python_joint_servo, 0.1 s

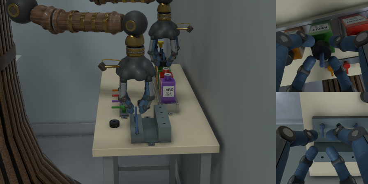R joints 70 -2 -48 93 -1 -91 -67, 500 -397 125, 0 0 -100, 71 70 0, 30, tips 0 -24 179, 25 0 179, 0 25 179, -25 0 179. L joints -24 18 6 74 -2 -91 140, 637 42 158, 0 0 -100, 53 -85 0, 44, tips 0 32 178, 32 0 179, 0 -32 179, -32 0 179. Torso joints 712. Base. Camera 458 -1734 656, 3 94 -34, 100 -4 -1
right.servo_j([1.223, -0.037, -0.835, 1.616, -0.025, -1.588, -1.170])
right.gripper.move(0.030)
right.move_thumb(0.000, -0.024, 0.179)
right.move_index(0.025, 0.000, 0.179)
right.move_middle(0.000, 0.025, 0.179)
right.move_ring(-0.025, 0.000, 0.179)
left.servo_j([-0.416, 0.306, 0.103, 1.286, -0.027, -1.588, 2.446])
left.gripper.move(0.044)
left.move_thumb(0.000, 0.032, 0.178)
left.move_index(0.032, 0.000, 0.179)
left.move_middle(0.000, -0.032, 0.179)
left.move_ring(-0.032, 0.000, 0.179)
torso.move(0.712)
base.move(0.000, 0.000, 0.000)

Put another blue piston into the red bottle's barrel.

right.move_index(0.026, 0.000, 0.179)
right.move_middle(0.000, 0.026, 0.179)
right.move_ring(-0.026, 0.000, 0.179)
left.servo_j([-0.415, 0.307, 0.102, 1.283, -0.029, -1.589, 2.446])
left.gripper.move(0.042)
left.move_thumb(0.000, 0.029, 0.178)
left.move_index(0.028, 0.000, 0.179)
left.move_middle(0.000, -0.030, 0.179)
left.move_ring(-0.029, 0.000, 0.179)
